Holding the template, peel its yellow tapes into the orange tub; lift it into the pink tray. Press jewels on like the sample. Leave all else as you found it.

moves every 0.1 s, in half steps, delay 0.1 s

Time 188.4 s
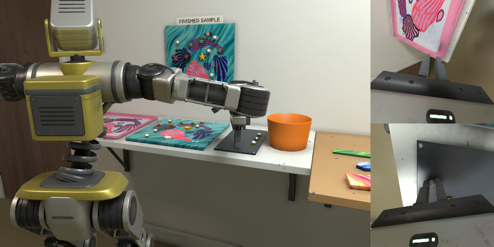C516 R548605531500600501507499600016e545546458 L359578595524582552466557425014e294529516

R501488502
R500466500
R489452509
R467450525e510496528
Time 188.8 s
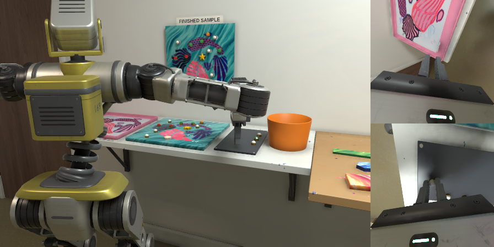C516 R548601531500600501507499600016e545546458 L359578595524582552466557425014e294529516

R447462544
R432480555
R424494561
R420498562
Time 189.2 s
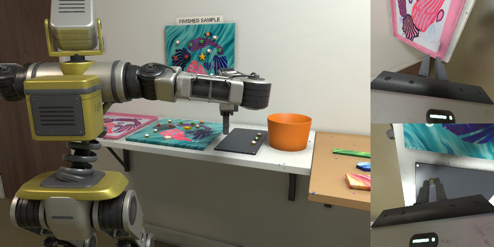C516 R536594541500600500507500600016e548543467 L359578595524582552466557425014e294529516

R422498562
R422496562
R423496563
R423498563
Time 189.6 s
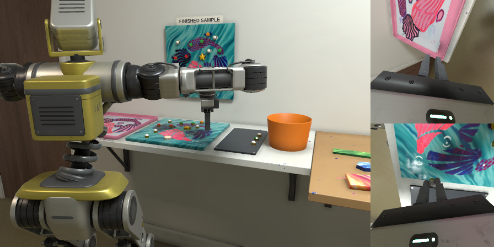C516 R519593554500600500507500600016e550534486 L359578595524582552466557425014e294529516

R429500558e482462590
R441500549e478466577
R460504534
R480514515
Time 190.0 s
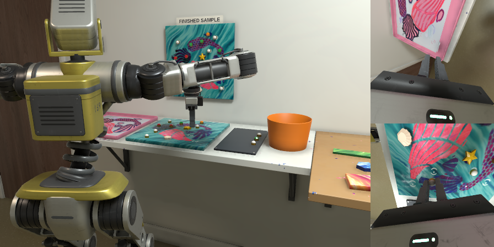C516 R505593565500600500507500600016e547526506 L359578595524582552466557425014e294529516

R496516502
R502512499
R500508500
hold
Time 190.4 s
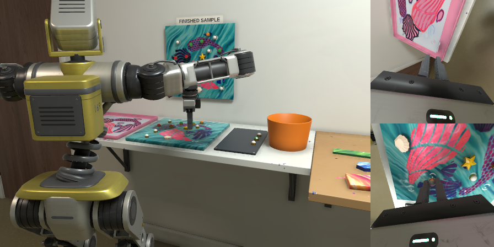C516 R504596566500600501507499600016e546526509 L359578595524582552466557425014e294529516

R500500500
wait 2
R502522499
R502542499
R502542499
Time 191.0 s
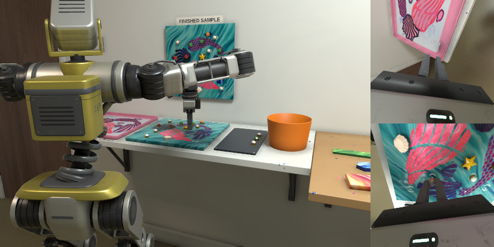C516 R504598566500600501507499600016e546526509 L359578595524582552466557425014e294529516

R500526500
R500514500
hold
hold
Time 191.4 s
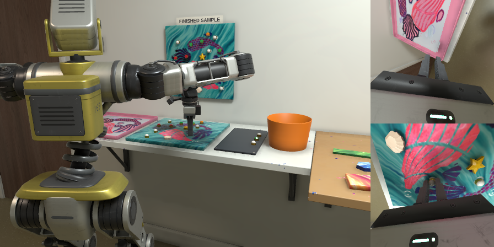C516 R504603566500600501507499600016e545528510 L359578595524582552466557426014e294529516

R500510500500500500514
hold
hold
hold
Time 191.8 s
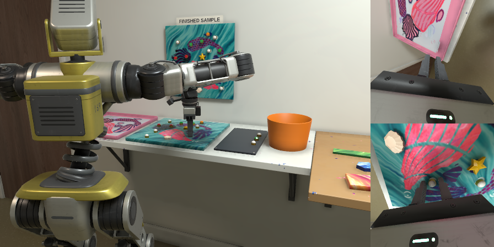C516 R504604566500600500507500600031e545528511 L359578595524582552466557425014e294529516

R500490500
R500468500
R522454500
R556460500499500498500
R586478498
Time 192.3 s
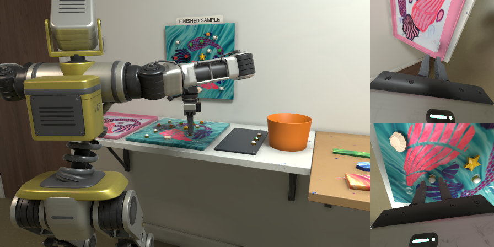C516 R505599566500600501507499600030e546527508 L359578595524582552466557425014e294529516

R599492497498500496500
R605498497500500496500
R605500497500500496500
R605502497500500496500
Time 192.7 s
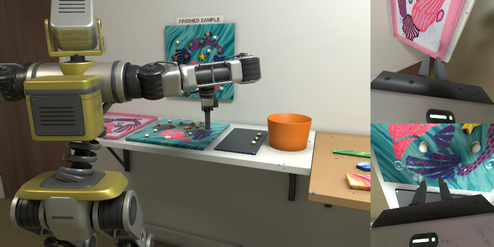C516 R525596566502600500507500600030e549530499 L359578595524582552466557425014e294529516

R605502497
R605502497500500496500e500500485
R603502497499500494500
R603502497
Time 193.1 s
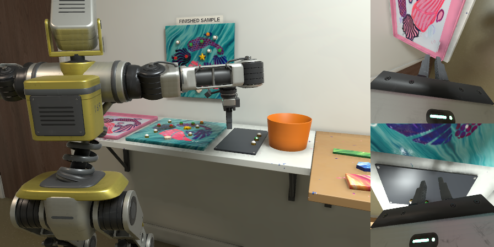C516 R548596565504600500507500600030e550532493 L359578595524582552466557425014e294529516

R602504496500500496500
R596506496500500496500
R582510498
R556514500498500496500
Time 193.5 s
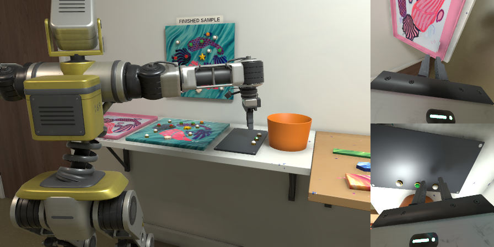C516 R571597564507600500507500600030e549532495 L359578595524582552466557425014e294529516

R524518501
R504516500
R500512500
hold
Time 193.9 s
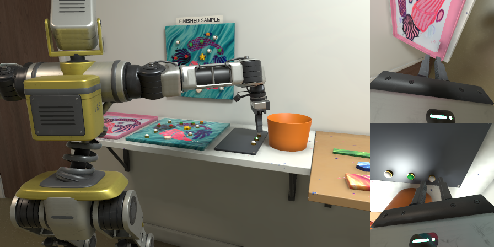C516 R576600564508600499507500600030e549532497 L359578595524582552466557425014e294529516

R498504501
hold
R500500500
hold
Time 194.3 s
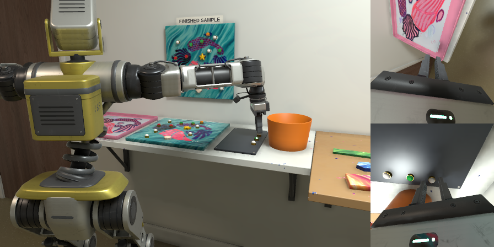C516 R576601564509600499507500600030e549532497 L359578595524582552466557425014e294529516

R500508500
R500524500
R499528498
R499516498
R500504500
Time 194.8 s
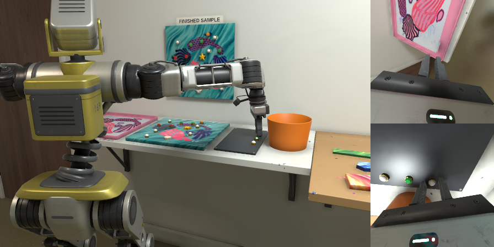C516 R576605564509600499507500600030e549533498 L359578595524582552466557425014e294529516

hold
hold
R500500500500500500470
hold
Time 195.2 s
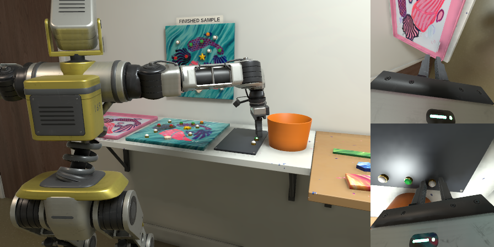C516 R576605564509600499507500600028e549533498 L359578595524582552466557425014e294529516

hold
hold
R501484502
R500458500
R483446512
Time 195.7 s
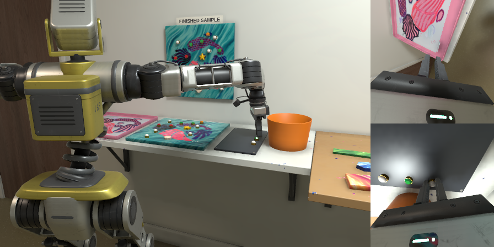C516 R576603564509600499507500600016e549532497 L359578595524582552466557425014e294529516

R456452534e494480518
R430468556500500500500e490474539
R419484565
R413496567
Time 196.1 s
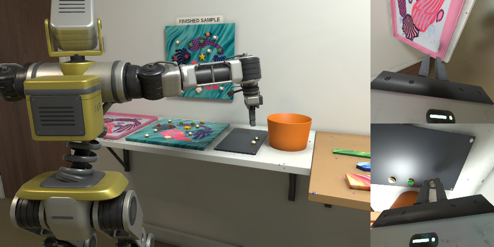C516 R568594570509600500507500600016e548529501 L359578595524582552466557425014e294529516

R412498570
R412496570
R412496570
R412498570
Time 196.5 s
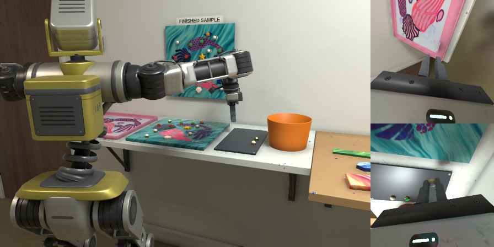C516 R550593585509600499507500600016e544526514 L359578595524582552466557425014e294529516

R412498570
R419500565
R430500556
R451508538e465496541
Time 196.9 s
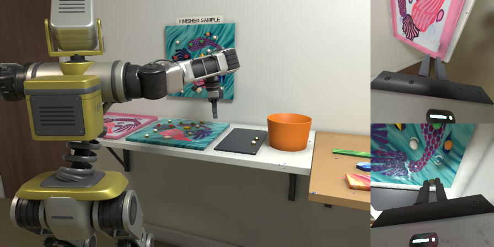C516 R531593599509600499507500600016e535525529 L359578595524582552466557425014e294529516

R477514518
R497516503
R502512499
R502506499
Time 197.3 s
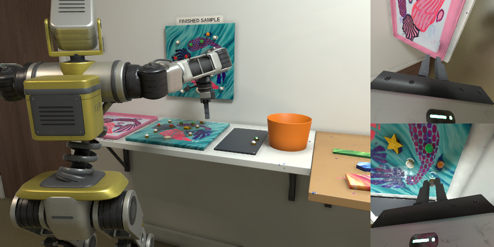C516 R525596604509600500507500600016e530525535 L359578595524582552466557425014e294529516

R500502500
hold
hold
R500522500
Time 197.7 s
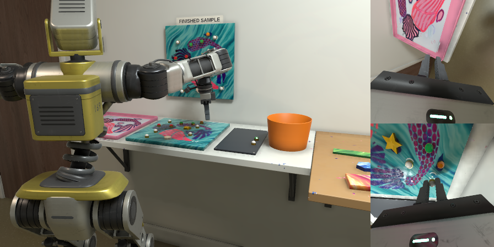C516 R525596604509600500507500600016e530525535 L359578595524582552466557425014e294529516

R500542500
R500542500
R500526500
R500512500
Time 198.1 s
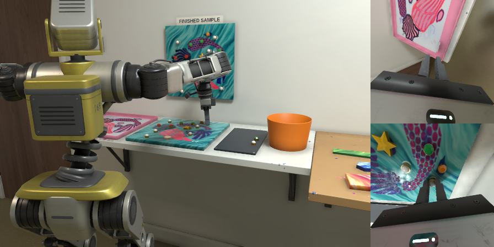C516 R525603604509600499507500600016e530528536 L359578595524582552466557425014e294529516

hold
R500508500
hold
R500508500500500500514
hold
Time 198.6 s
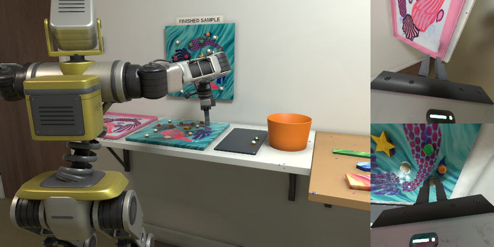C516 R525603604509600500507500600016e529529536 L359578595524582552466557426014e294529516

hold
hold
R500502500
R500482500
R505460496
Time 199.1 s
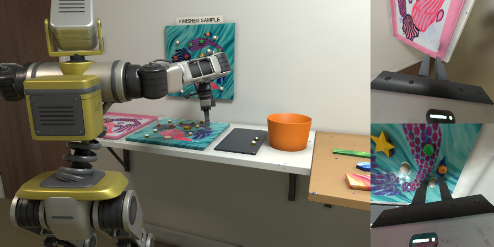C516 R525604604509600499507500600030e529529536 L359578595524582552466557425014e294529516

R523454473
R545468446
R560484431499500498500
R564496425
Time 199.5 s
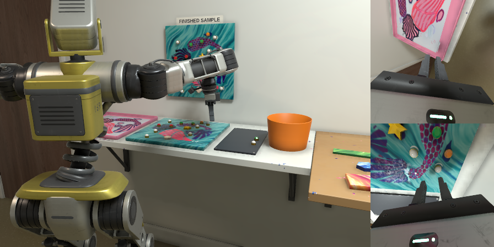C516 R532596597509600500507499600030e535525529 L359578595524582552466557425014e294529516

R565500422499500498500
R567502422499500498500
R567502422498500496500
R567502423
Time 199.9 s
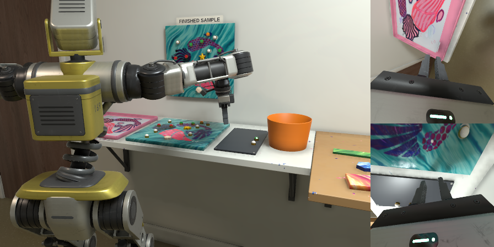C516 R547596579511599500507500600030e546527508 L359578595524582552466557425014e294529516

R566502424499500498500
R565502422
R565504422499500498500
R564506425498500496500
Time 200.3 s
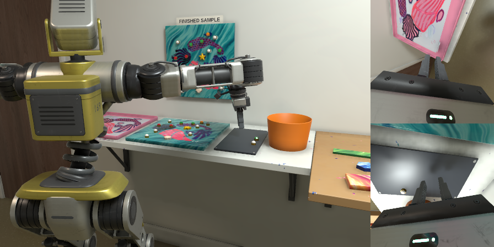C516 R559596564512599500507500600030e549531495 L359578595524582552466557425014e294529516

R557508434
R543510449
R525514472
R509518490
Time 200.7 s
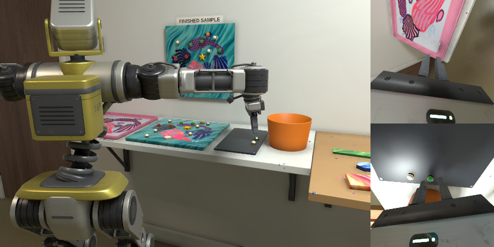C516 R570598552513599499507500600030e550536482 L359578595524582552466557425014e294529516

R502516499
R500510500
hold
R499502503502500499500
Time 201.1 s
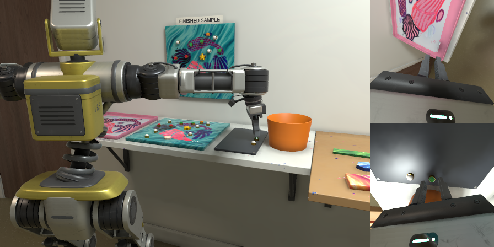C516 R571601551513599499507500600030e550536481 L359578595524582552466557425014e294529516

hold
R500500500
R499502498
R500516500
R500530500
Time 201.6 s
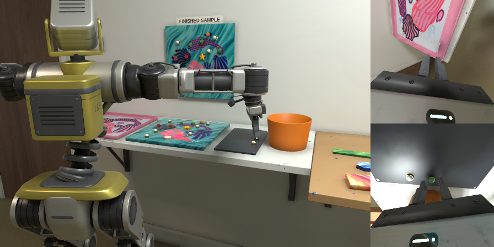C516 R571601551514599500507499600030e550536481 L359578595524582552466557425014e294529516

R500524500
hold
hold
R500500500500500500470
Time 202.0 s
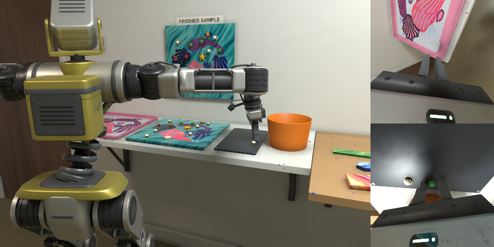C516 R571605551514599500507499600030e550536482 L359578595524582552466557425014e294529516

hold
hold
hold
R500496500
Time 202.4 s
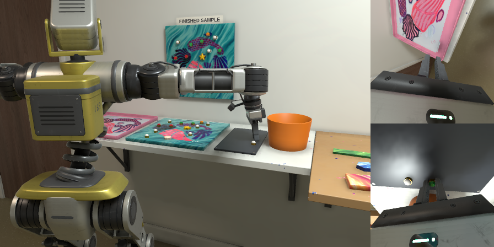C516 R571605551514599500507500600016e550536482 L359578595524582552466557425014e294529516

R500474500
R496454502
R476450519
R450458541
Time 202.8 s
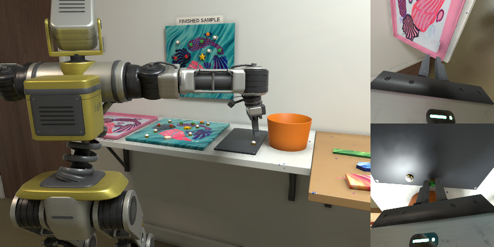C516 R570600551514599500507499600016e550536481 L359578595524582552466557425014e294529516

R431474558
R422488562
R419496565
R420496567e487472573
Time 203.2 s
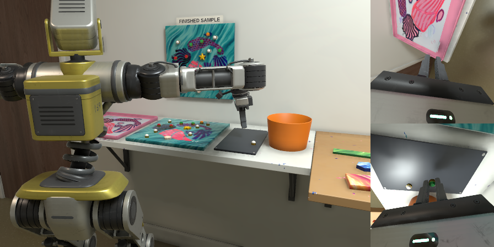C516 R557594562514599499507500600016e550533490 L359578595524582552466557425014e294529516

R419498565
R419496565
R419498565
R421498564
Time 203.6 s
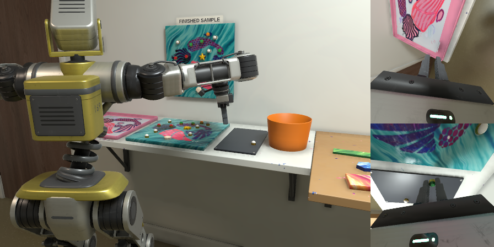C516 R540593576514599499507500600016e547527506 L359578595524582552466557425014e294529516

R430500556
R445504545
R470510526
R489516509
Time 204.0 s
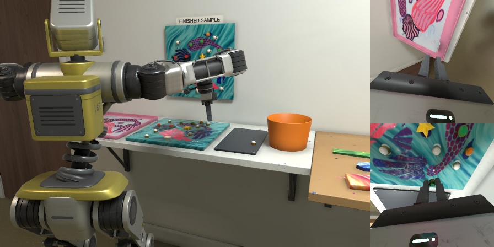C516 R524594588514599499507500600016e539525522 L359578595524582552466557425014e294529516

R500514500
R502510499
hold
R500502500
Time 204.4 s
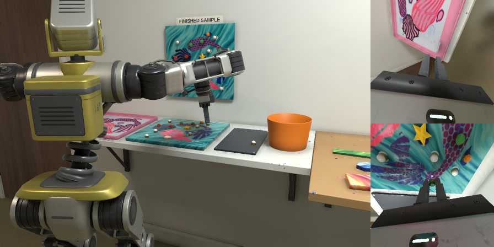C516 R524596589513599500507500600016e539526522 L359578595524582552466557425014e294529516

hold
hold
R500522500
R502542499
R502542499
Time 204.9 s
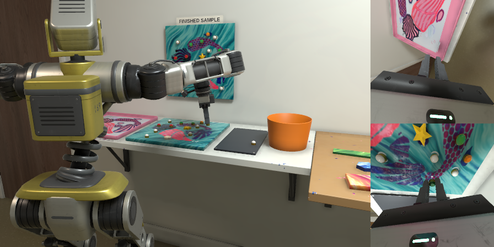C516 R524598589514599500507500600016e539527523 L359578595524582552466557425014e294529516

R500526500e496500506
R500512500e496496506
Re499502503
R499510498
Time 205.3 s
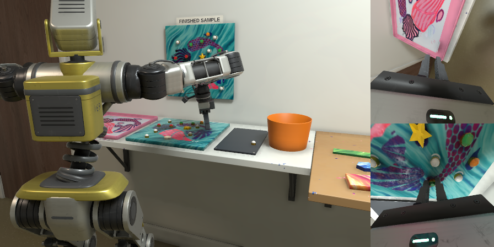C516 R524603589514599500507499600016e539528524 L359578595524582552466557425014e294529516

hold
R499510498500500500514
hold
hold
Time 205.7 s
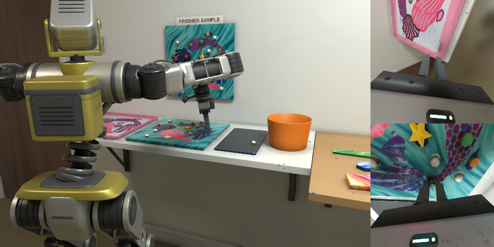C516 R524603589514599500507499600018e539528524 L359578595524582552466557426014e294529516

hold
R499502498
R501480497
R506456493
R525454467502500504500
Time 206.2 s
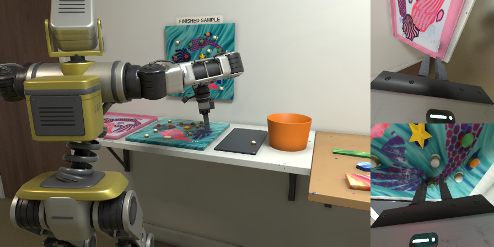C516 R524603589514599499507500600030e539528523 L359578595524582552466557425014e294529516

R550472438501500506500
R566490420499500507500
R569498416499500507500
R568500415501500506500
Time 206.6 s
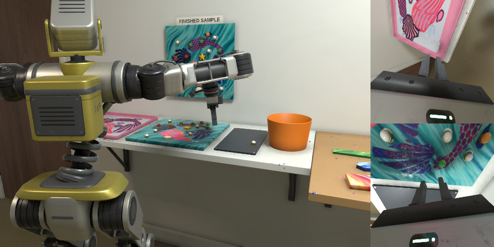C516 R533596578510599500507499600030e546528509 L359578595524582552466557426014e294529516

R568500415501500506500
R568502415501500506500
R569502416499500507500
R568504415498500505500
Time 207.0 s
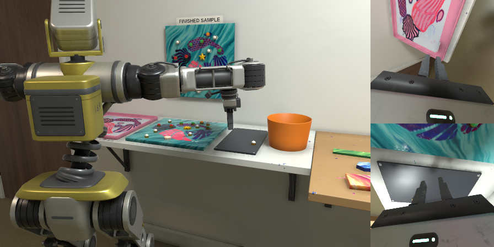C516 R548596560505600501507499600030e550534488 L359578595524582552466557425014e294529516

R567506417500502504500
R558510427500500504500
R547512441500500504500e489526455
R527516467
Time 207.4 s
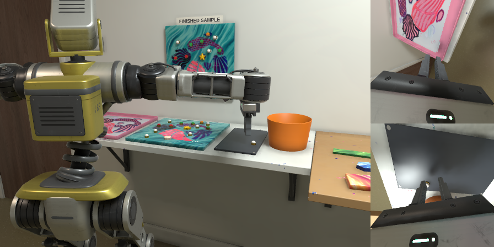C516 R563597541501600501507499600030e548541469 L359578595524582552466557425014e294529516

R511518489
R500516500
R498510501
hold
